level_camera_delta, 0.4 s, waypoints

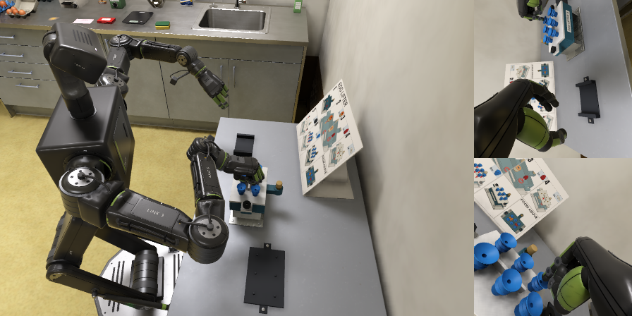R 66 779 673, 39 91 -17, 92 -37 12, 0, tips 21 43 80, 23 41 122, 6 43 75, -10 40 66, -22 38 60. L -58 738 1077, 47 85 25, -47 0 88, 39, tips 16 -20 124, 23 -73 125, 7 -74 125, -10 -40 66, -21 -39 59. Base. Camera 938, 1 70 71, 100 -1 0

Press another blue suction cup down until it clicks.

R503495538501500501500t500501500i495505502m500500500r500500500l500500500 L498500500500500500499t501500500i500501500m500501500r500500499l500499499 B500500501
